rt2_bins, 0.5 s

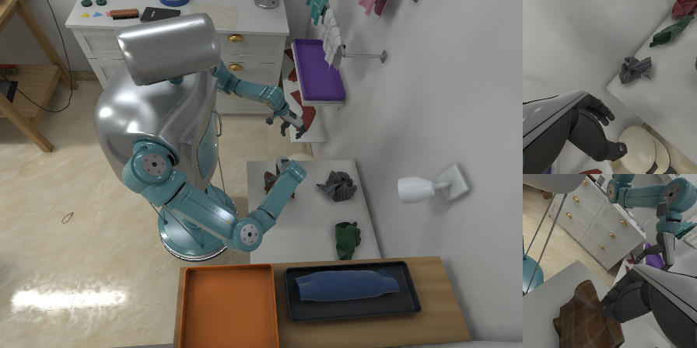R 404 51 113, 0 1 -100, -23 97 1, 0, tips 14 38 125, 18 50 125, 4 49 125. L 427 256 133, 0 0 -100, -100 -6 0, 45, tips 15 -17 124, 21 -77 126, 4 -77 125. Base. Camera 357 -536 1079, -2 51 -86, 98 17 8

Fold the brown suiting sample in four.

0 130 121 148 128 128 128 255 128 128 128 128 128 128 128 128 128 128 128 128 128 128 128 135 128 128 128 128 128 128 128 128 128 128 128 128
